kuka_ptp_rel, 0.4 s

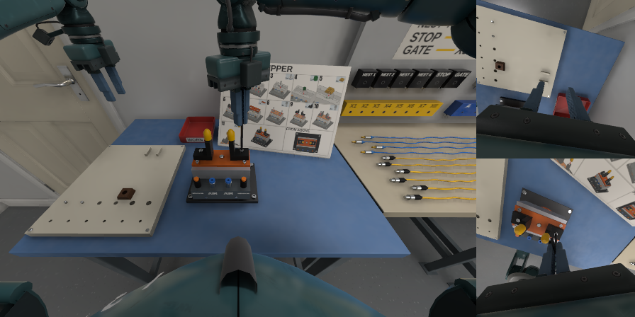R joints 124 11 -102 80 -54 95 32, 429 -5 1070, -5 -3 -100, 57 -82 0, 4. L joints 117 34 -110 45 109 -103 -80, 581 360 1068, 0 0 -100, 100 1 0, 43. Torso joints 312. Base. Head 0 43. Camera 112 0 1245, 73 0 -68, 0 -100 0

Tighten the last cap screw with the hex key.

R: PTP_REL {A1 5.21, A2 1.14, A3 -7.48, A4 1.99, A5 7.12, A6 -6.80, A7 43.89}
R: GRIP(0.0)
L: PTP_REL {A1 0.07, A2 0.27, A3 0.00, A4 0.53, A5 -0.01, A6 0.12, A7 0.24}
SET_torso({t1 0.9})
